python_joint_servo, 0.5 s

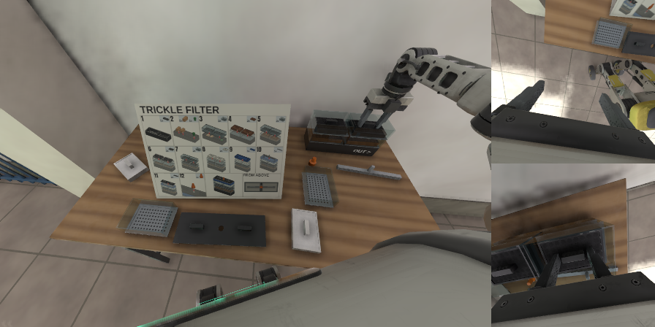R joints 77 62 -82 44 -92 83 4, 467 -587 126, 0 0 -100, -38 -92 0, 51. L joints 121 98 -93 128 -75 114 10, 260 391 301, 0 0 -100, -40 -91 0, 104. Torso joints 426. Base. Head -15 52. Camera 112 -19 512, 60 -16 -79, -26 -97 0
right.servo_j([1.345, 1.090, -1.427, 0.769, -1.602, 1.454, 0.064])
right.gripper.move(0.051)
left.servo_j([2.113, 1.709, -1.625, 2.242, -1.314, 1.991, 0.174])
left.gripper.move(0.104)
torso.move(0.426)
base.move(0.000, 0.000, 0.000)
head.move(-0.260, 0.908)

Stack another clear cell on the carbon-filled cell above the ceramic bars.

right.servo_j([1.361, 1.101, -1.425, 0.790, -1.607, 1.472, 0.074])
right.gripper.move(0.060)
